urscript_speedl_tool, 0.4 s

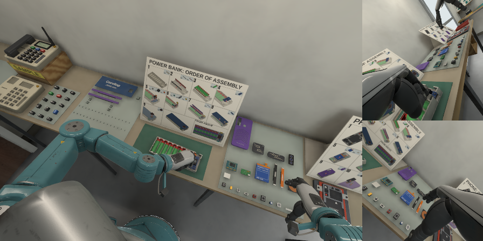R 382 613 76, 0 100 0, 33 0 94, 96, tips 15 -12 123, 21 106 124, 4 106 125. L 71 714 223, 32 94 10, -80 33 -51, 0, tips 21 -45 80, 17 -48 125, 6 -44 74. Base. Camera 1620, 4 86 52, 100 -5 0

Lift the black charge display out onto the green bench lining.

speedl(in_tool([0.000, 0.000, 0.000, 0.00, 0.00, 0.00]), a=5) # right
rq_move(0) # right
set_thumb([0.000, 0.000, 0.000]) # right
set_index([0.000, 0.000, 0.000]) # right
set_middle([0.000, 0.000, 0.000]) # right
speedl(in_tool([0.002, -0.026, -0.012, -0.15, -0.16, -0.35]), a=5) # left
rq_move(255) # left
set_thumb([0.000, 0.000, 0.000]) # left
set_index([0.000, 0.000, 0.000]) # left
set_middle([0.000, 0.000, 0.000]) # left
set_base([0.000, 0.000, 0.000])
